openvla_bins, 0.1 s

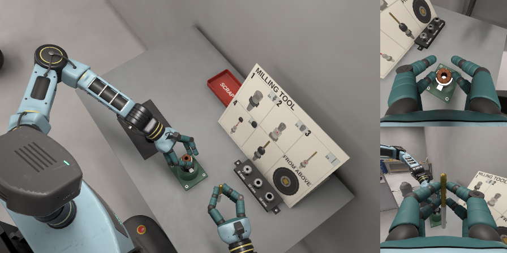R 83 176 897, -29 -85 44, 96 -28 10, 6, tips 19 -11 131, 19 11 131, -19 11 131, -19 -12 131. L -5 104 1117, 70 60 39, -47 80 -38, 26, tips 18 21 130, 19 -21 131, -19 -22 131, -19 24 131. Base. Camera 1189, -4 -45 -89

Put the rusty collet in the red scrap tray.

128 128 128 128 128 128 0 128 128 128 128 128 128 128 128 128 128 128 128 128 128 128 128 128 128 20 128 127 128 128 130 128 128 130 128 128 126 127 128 128 128
